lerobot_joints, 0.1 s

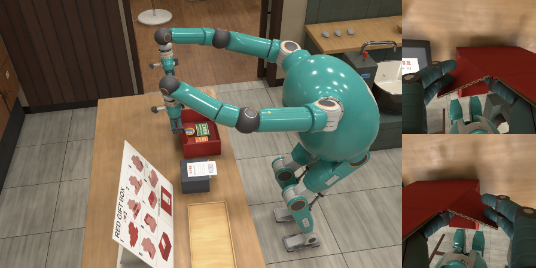R joints 127 48 -66 48 103 -105 125, 646 -155 203, -7 21 -97, -4 -98 -21, 34, tips 0 -24 144, 12 25 146, -12 29 146. L joints 126 42 -60 46 -81 105 -54, 649 106 201, -6 -24 -97, 0 -97 24, 35, tips 0 25 145, 12 -25 146, -12 -30 147. Torso joints 341. Base. Camera 680 1357 1218, -8 -75 -65, -99 13 -4
{"right_j1.pos": 126.7, "right_j2.pos": 48.1, "right_j3.pos": -66.2, "right_j4.pos": 47.6, "right_j5.pos": 103.4, "right_j6.pos": -105.5, "right_j7.pos": 124.6, "right_grip.pos": 27, "right_thumb_x.pos": 0.0, "right_thumb_y.pos": -24.1, "right_thumb_z.pos": 144.4, "right_index_x.pos": 11.5, "right_index_y.pos": 24.9, "right_index_z.pos": 146.1, "right_middle_x.pos": -11.5, "right_middle_y.pos": 29.3, "right_middle_z.pos": 146.5, "left_j1.pos": 125.8, "left_j2.pos": 42.2, "left_j3.pos": -60.5, "left_j4.pos": 45.8, "left_j5.pos": -80.9, "left_j6.pos": 105.0, "left_j7.pos": -54.4, "left_grip.pos": 28, "left_thumb_x.pos": 0.0, "left_thumb_y.pos": 24.6, "left_thumb_z.pos": 144.6, "left_index_x.pos": 11.5, "left_index_y.pos": -25.2, "left_index_z.pos": 146.0, "left_middle_x.pos": -11.5, "left_middle_y.pos": -30.5, "left_middle_z.pos": 146.8, "t1.pos": 340.8, "forward.pos": 0.0, "left.pos": 0.0, "turn_left.pos": 0.0}

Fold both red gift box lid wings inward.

{"right_j1.pos": 125.9, "right_j2.pos": 49.5, "right_j3.pos": -65.0, "right_j4.pos": 51.6, "right_j5.pos": 104.8, "right_j6.pos": -104.7, "right_j7.pos": 132.4, "right_grip.pos": 0, "right_thumb_x.pos": 0.0, "right_thumb_y.pos": 3.2, "right_thumb_z.pos": 131.8, "right_index_x.pos": 11.5, "right_index_y.pos": 2.0, "right_index_z.pos": 138.0, "right_middle_x.pos": -11.5, "right_middle_y.pos": 2.4, "right_middle_z.pos": 137.9, "left_j1.pos": 124.9, "left_j2.pos": 43.7, "left_j3.pos": -59.4, "left_j4.pos": 50.0, "left_j5.pos": -79.3, "left_j6.pos": 104.2, "left_j7.pos": -46.5, "left_grip.pos": 0, "left_thumb_x.pos": 0.0, "left_thumb_y.pos": -3.3, "left_thumb_z.pos": 131.5, "left_index_x.pos": 11.5, "left_index_y.pos": -3.4, "left_index_z.pos": 137.9, "left_middle_x.pos": -11.5, "left_middle_y.pos": -3.1, "left_middle_z.pos": 137.7, "t1.pos": 340.8, "forward.pos": 0.0, "left.pos": -0.1, "turn_left.pos": 0.0}
